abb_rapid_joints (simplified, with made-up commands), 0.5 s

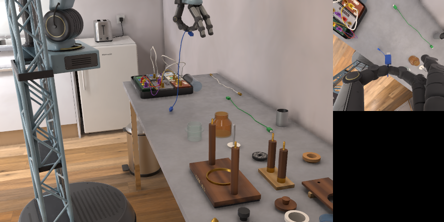R joints 40 12 15 115 -2 52 41, 548 -236 391, 3 2 -100, 41 -91 -1, 0, tips 0 -12 159, 30 94 176, 0 7 161, -30 95 176. Torso joints 575. Base. Camera -250 -1659 599, 41 85 -33, 90 -44 -3
MoveAbsJ [39.9,12.4,14.9,115.5,-1.7,51.7,41.2], v10, fine, tool0;
g_MoveTo 0.0;
Set_thumb [0.0,-11.5,158.7];
Set_index [30.3,94.3,176.3];
Set_middle [0.0,7.0,161.5];
Set_ring [-30.3,95.4,175.8];
Set_torso [575.1];
Set_base [0.0,0.0,0.0];

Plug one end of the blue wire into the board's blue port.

MoveAbsJ [42.9,2.4,16.8,121.3,1.1,58.3,14.3], v200, fine, tool0;
Set_thumb [0.0,-2.9,153.7];
Set_index [30.3,94.9,176.4];
Set_middle [0.0,-7.0,152.5];
Set_ring [-30.3,95.0,176.0];
Set_base [0.1,0.0,0.0];
